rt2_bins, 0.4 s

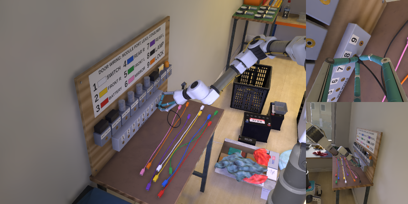R 694 -360 86, 75 -16 -64, -62 14 -77, 6, tips 0 -2 197, 10 8 199, -10 8 199. Base. Camera 268 869 1025, 29 -76 -58, -93 -36 0

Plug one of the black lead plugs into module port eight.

0 129 128 128 128 128 128 230 128 128 128 128 128 128 128 128 128 128 128 128
